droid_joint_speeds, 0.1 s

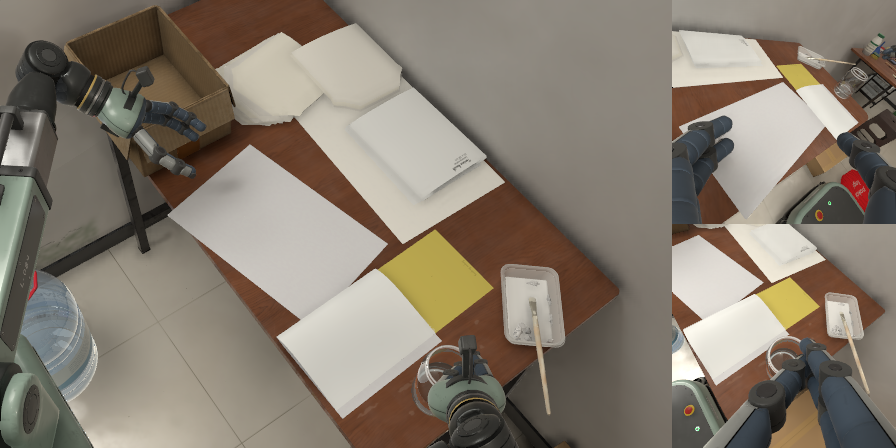R joints 9 104 19 34 -79 23, 583 -119 212, 46 49 -74, 81 -56 14, 0, tips 0 20 144, 12 24 158, -12 24 158. L joints 52 93 77 59 -100 20, 496 406 187, 58 -63 -51, -55 -77 33, 98, tips 0 59 146, 12 -56 147, -12 -56 147. Torso joints 503. Camera 168 -281 1155, 38 38 -84, 79 -61 8

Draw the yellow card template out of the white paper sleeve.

[-0.35, -0.15, 0.067, -0.35, 0.29, -0.25, 1.00, 0.000, 0.000, 0.000, 0.000, 0.000, 0.000, 0.000, 0.000, 0.000, 0.00, -0.23, -0.054, 0.20, 0.03, -0.84, 0.33, 0.000, -0.020, 0.001, 0.000, 0.034, 0.000, 0.000, 0.034, 0.000, 0.000]
